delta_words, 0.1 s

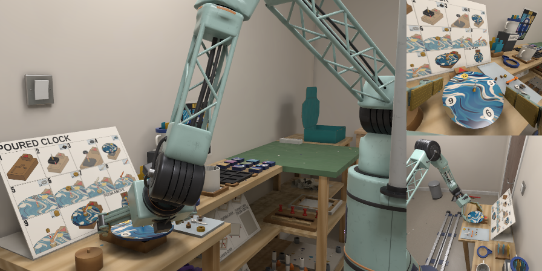R -161 362 940, -33 55 77, 92 0 39, 176. Camera 1212, 0 14 99, 100 1 0

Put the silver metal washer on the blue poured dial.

R right 1 up 6
